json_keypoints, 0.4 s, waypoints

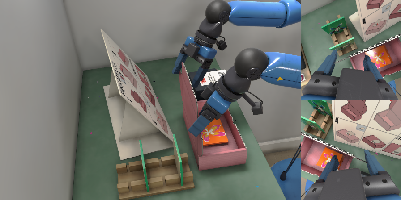R 611 -103 190, 49 16 -85, 54 -82 16, 75. L 610 111 191, 50 -14 -85, -52 -84 -16, 75. Base. Camera 750 745 815, -1 -77 -64, -99 10 -10
{"right": {"points": [552.1, -122.5, 292.1, 585.6, -64.1, 182.0, 637.3, -142.3, 197.2]}, "left": {"points": [550.6, 127.8, 293.3, 585.8, 70.9, 182.9, 635.1, 150.7, 198.5]}, "base": [0.0, 0.0, 0.000]}

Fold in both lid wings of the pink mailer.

{"right": {"points": [554.5, -120.6, 273.3, 596.3, -63.5, 167.6, 632.7, -139.2, 174.8]}, "left": {"points": [553.2, 125.0, 274.5, 596.2, 69.6, 168.4, 630.4, 146.2, 175.6]}, "base": [-0.2, -0.2, 0.000]}
